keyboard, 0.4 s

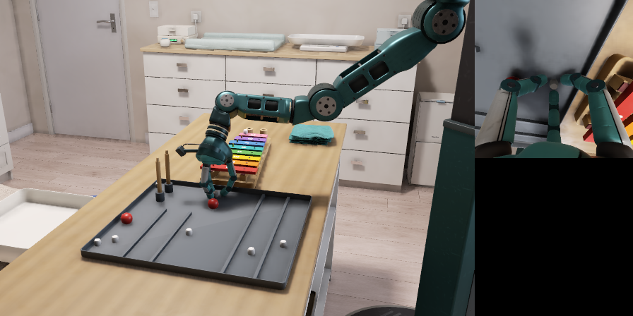R -63 565 1230, 1 100 0, 51 0 86, 27, tips 0 -22 153, 19 11 152, -18 11 152. Base. Camera 1366, 0 35 93, 100 0 0

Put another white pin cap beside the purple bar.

> f1 x10 thumb 0 6 1 index -4 -2 0 middle 4 -2 0
